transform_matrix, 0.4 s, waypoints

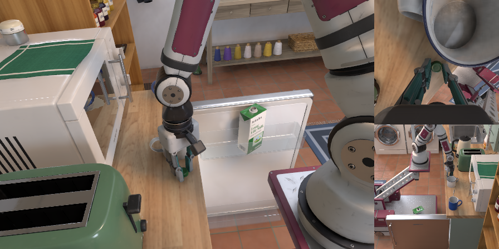R 522 -197 931, 1 0 -100, -86 -51 -1, 25. Camera 509 240 1421, -2 -78 -62, -99 8 -7
matrix: 0.514 -0.858 0.007 0.522 -0.858 -0.514 -0.002 -0.197 0.005 -0.005 -1.000 0.931; gripper: 0.025

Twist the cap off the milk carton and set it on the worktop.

matrix: 0.514 -0.858 0.006 0.522 -0.858 -0.514 0.000 -0.197 0.003 -0.005 -1.000 0.931; gripper: 0.042
